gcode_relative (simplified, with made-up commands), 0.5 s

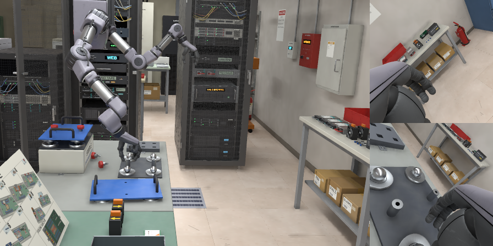R 204 -611 75, 0 0 -100, 89 45 0, 39, tips 16 20 124, 23 73 125, 5 74 125, -12 42 59, -27 39 53. L 594 161 453, -3 3 -100, -97 23 4, 54, tips 15 -13 124, 24 -85 125, 5 -80 125, -11 -40 66, -27 -37 60. Base. Camera 185 -2383 668, 15 96 -23, 99 -14 4

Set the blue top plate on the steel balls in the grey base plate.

T1 G91 G1 X39.6 Y107.1 Z8.8 A1.7 B-1.7 C10.5 S39.8
T1 M100 (middle) 0.0 -1.9 0.0
T1 M100 (ring) 0.5 -1.2 4.6
T1 M100 (little) -0.5 -0.2 2.7
T2 G91 G1 X-28.1 Y-13.2 Z-112.0 A-0.5 B2.2 C-29.8 S31.7
T2 M100 (thumb) 0.0 -7.1 0.1
T2 M100 (index) -0.5 11.1 0.1
T2 M100 (middle) 0.0 7.6 0.1
